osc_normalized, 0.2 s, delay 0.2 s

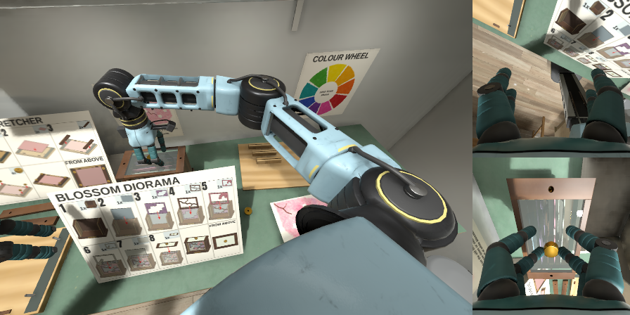R 537 -42 994, 0 0 -100, -88 47 0, 42, tips 19 -29 131, 19 29 131, -19 17 130, -19 -18 130. L 338 218 1125, 0 0 -100, 0 -100 0, 112, tips 19 66 131, 19 -66 131, -19 -66 131, -19 66 131. Base. Head -36 51. Camera 116 -44 1402, 51 -38 -78, -59 -80 0

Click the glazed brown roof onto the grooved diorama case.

[0.004, 0.001, -0.014, -0.014, 0.011, 0.014, 0.25, 0.000, 0.000, 0.000, 0.000, 0.000, 0.000, 0.000, 0.000, 0.000, 0.000, 0.000, 0.000, 0.000, 0.000, 0.000, 0.000, 0.000, 0.000, -1.00, 0.000, 0.000, 0.000, 0.000, 0.000, 0.000, 0.000, 0.000, 0.000, 0.000, 0.000, 0.000, 0.000, 0.000, 0.000, 0.000, 0.000]
